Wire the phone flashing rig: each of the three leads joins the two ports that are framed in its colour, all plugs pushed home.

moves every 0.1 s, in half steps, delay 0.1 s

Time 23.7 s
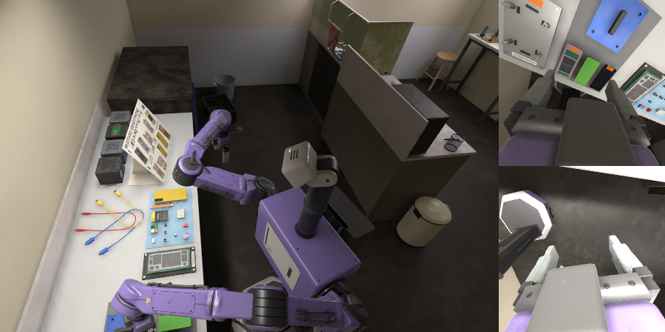C545 R474735507500600500453500588094e451680426 L435738318500600500453500588094e517667309

hold
R500496500 L500496500
R500484500e500484500 L500484500e500484500
R500466500e500466500 L500468500e500466500
R500450500e500450500 L501450498e500450500
R502438501e502442499 L502438499e502444501
R502436499e502442499 L502436501e502446501
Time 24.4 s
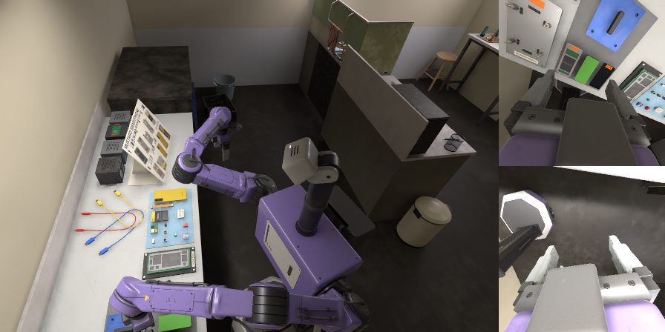C545 R474731507500600500453500588094e452675426 L434733318500600500453500588094e517662309

R501440498e502446499 L500440500e502448501
R500448500e500450500 L500448500e500450500
R500450500e500450500 L500450500e500450500
R500452500e499450502 L500452500e500450500
R500452500e500450500 L500450500e500450500
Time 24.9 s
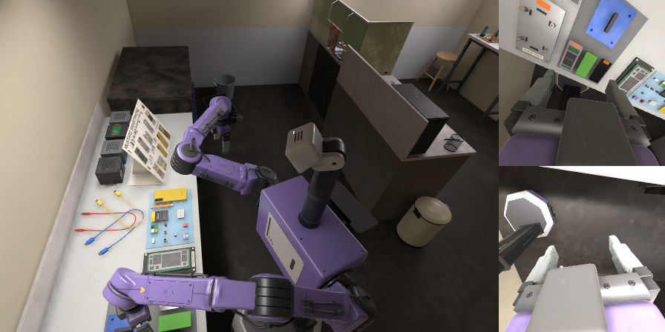C545 R474718507500600500453500588094e452664426 L435720318500600500453500588094e517651309

R500452500e500450500 L500452500e500450500
R500456500e498454499 L500456500e498450499
R500466500e498462501 L500468500e498456499
hold
hold
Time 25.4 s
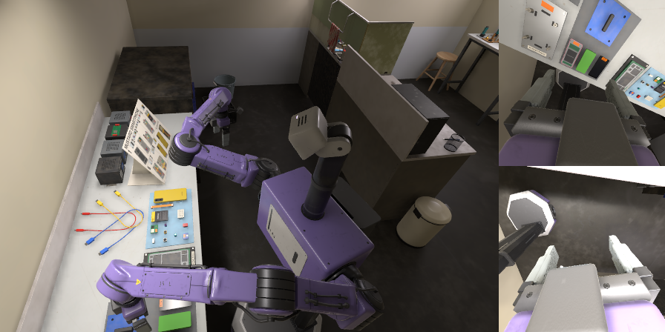C545 R474708507500600500453500588094e452653426 L434710318500600500453500588094e517640309

hold
hold
hold
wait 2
B500500497
B500500491
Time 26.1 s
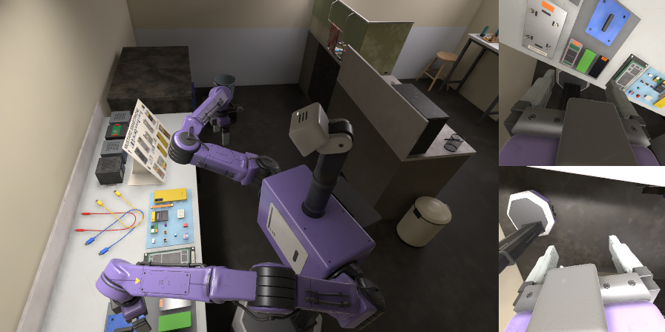C545 R474707507500600500453500588094e451652427 L435710318500600500453500588094e517639309

B501500485
R502500501 B501500479
B502500474
R502500501 B502500469
B502500465
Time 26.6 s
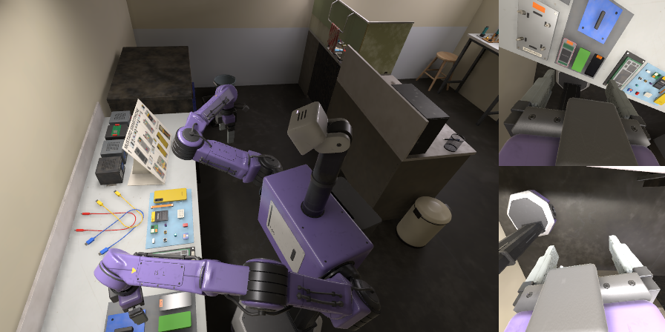C545 R482707512500600500459500591094e454652433 L431710325500600500459500591094e512639312

R502500501 B502500460
L501498502 B502500455
B502500450
B503500445
B503500441
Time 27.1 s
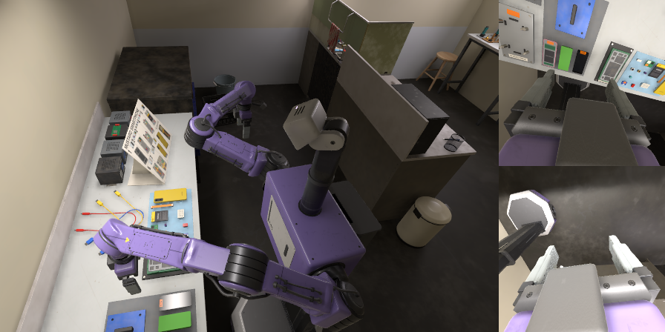C545 R502707523500600500473500596094e462652449 L423710346500600500473500596094e501639320

R502500501 B503500437
L500500500 B504500434
B504500430
B504500427
B504500424
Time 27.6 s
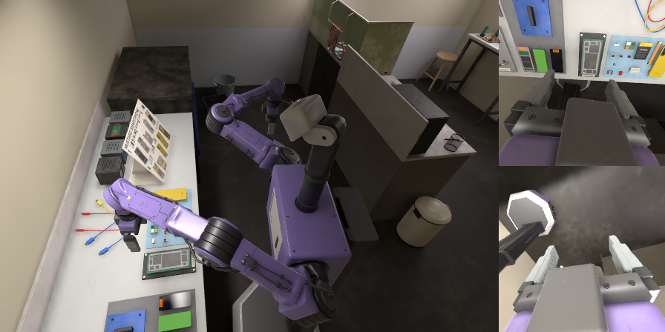C545 R536707533500600500497500600094e480652470 L417710380500600500497500600094e487639336

R502498501 B504500421
L502500501 B504500418
B505500417
B505500415
B505500414
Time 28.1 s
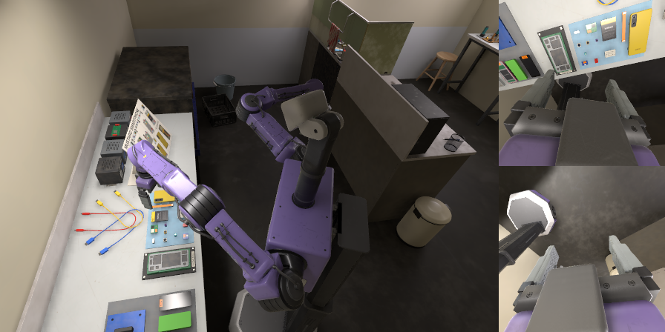C545 R579707533500600500526500597094e507652490 L421710422500600500526500597094e475639360

B504500412
R502500499 B505500412
B505500411
B505500412
B504500412
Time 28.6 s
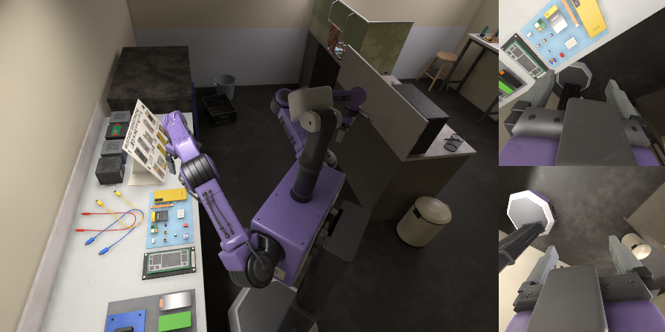C545 R625707519500600500555500583094e543652502 L439710465500600500555500583094e471639389

B505500413
B505500413
B505500415
B504500417
B504500419
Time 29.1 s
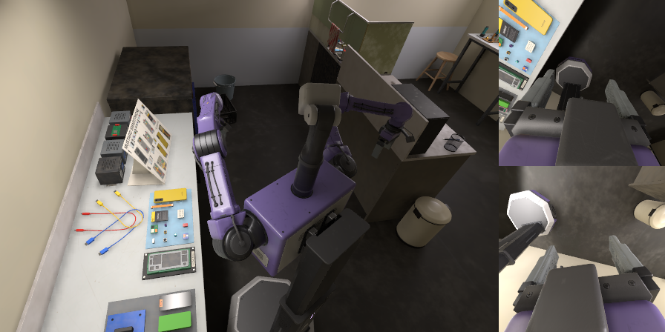C545 R663707492500600500579500561094e580652501 L470710499500600500579500561094e475639417

B504500422
B505500425
B505500428
R498500501 B504500431
B503500434
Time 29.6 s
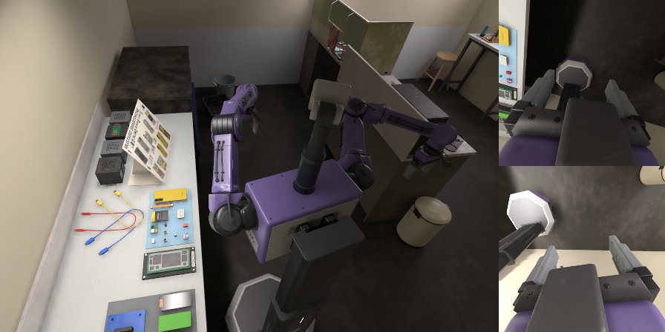C545 R689707458500600500593500537094e611652491 L505710520500600500593500537094e487639439

B503500439
L499498498 B503500443
R498498499 B503500448
B503500452
B503500457
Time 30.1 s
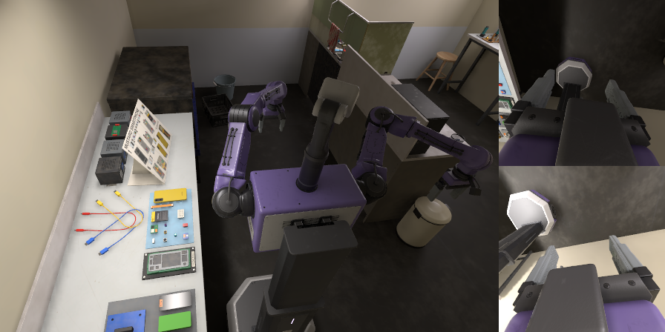C545 R701708428500600500599500515094e633652477 L536710529500600500599500515094e501639454

B503500462
B502500467
R499500502 L498500499 B501500472
B501500477
B501500483
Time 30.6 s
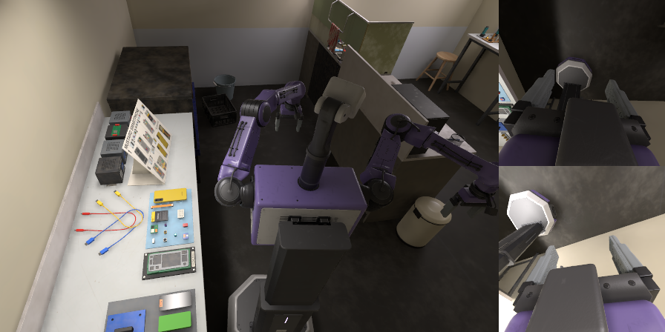C545 R705707408500600500600500501094e644652466 L556710531500600500600500501094e510639462

R497498503 L496500501 B501500489
B501500494
B502500499
B505500503
R500500500 B511500508
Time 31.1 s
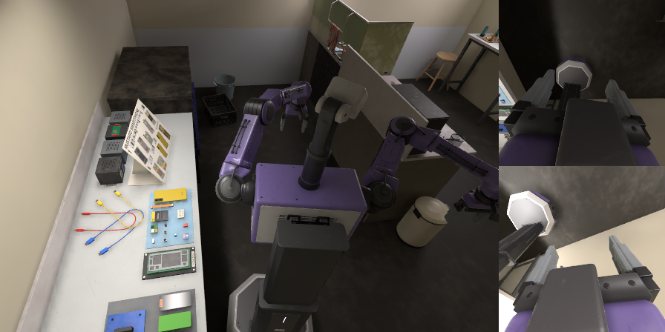C545 R706707404500600500600500498094e647652463 L561710531500600500600500497094e513639464

B518500512
B524500514
B530501517
B535501521
L498500501 B540501523
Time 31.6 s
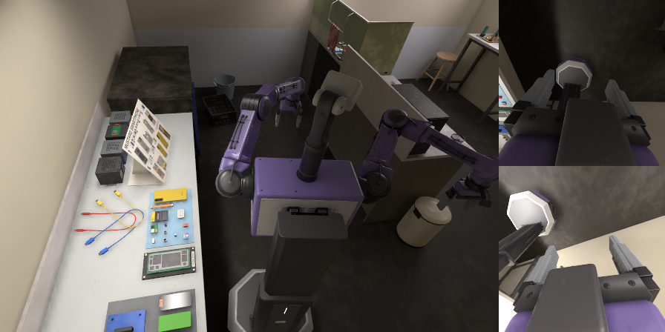C545 R705707421500600500600500502094e643652478 L554710541500600500600500502094e509639472

L498500501 B545501525
B551501530
B555502534
R498498508 B559502537
R496498505 L495502503 B562502538
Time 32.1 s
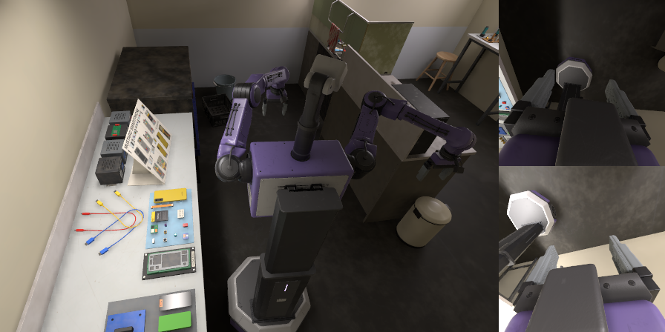C545 R700708462500600500599500513094e632652512 L537709566500600500599500513094e500639492

B566502539
B568503543
B571503544
B572503544
B574503544
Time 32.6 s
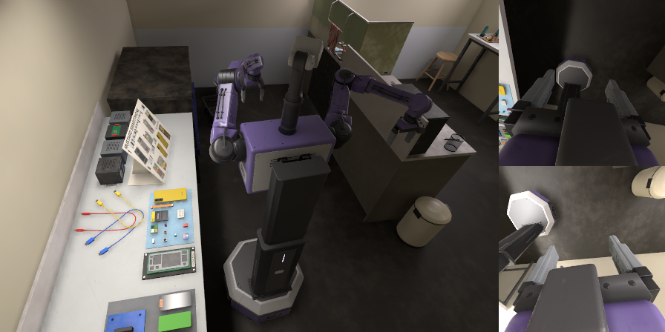C545 R685707520500600500596500528094e610652559 L507709597500600500596500528094e482639518

B575503546
R498498499 B575503546
B574504546
B574504546
B573503543
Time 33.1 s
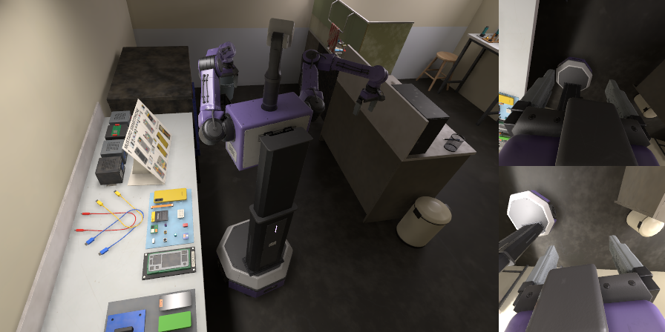C545 R658708581500600500590500544094e577652606 L470710626500600500590500544094e458639544

B571503541
B568503542
B566503541
B563503538
B559503535
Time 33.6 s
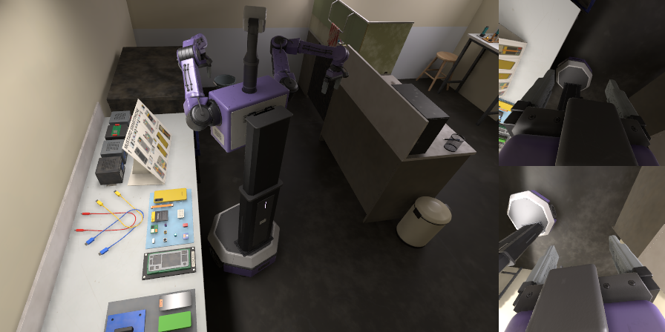C545 R623707633500600500581500558094e540652645 L430710647500600500581500558094e432639564

B555502532
B551502529
B546502527
B541502524
B535501518
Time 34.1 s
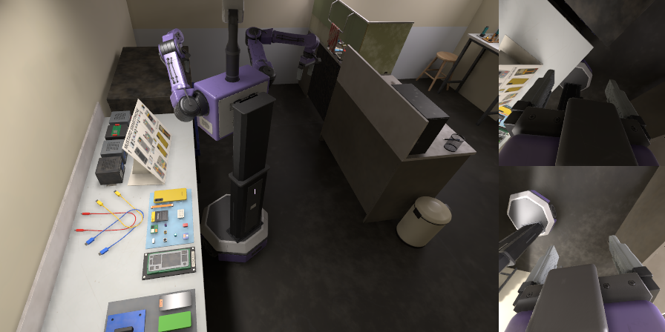C545 R590707670500600500573500568094e506652670 L397710658500600500573500568094e410639577

R504500495 L502498499 B530501514
B524501511
R505500495 B519501508
B512500505
B506500502
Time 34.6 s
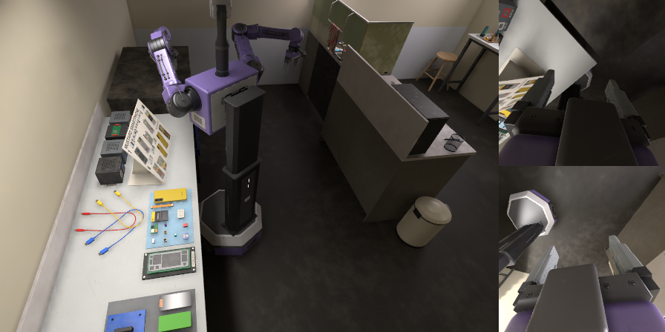C545 R572707686500600500569500573094e488652682 L379710663500600500569500573094e398639583

hold
hold
hold
hold
hold
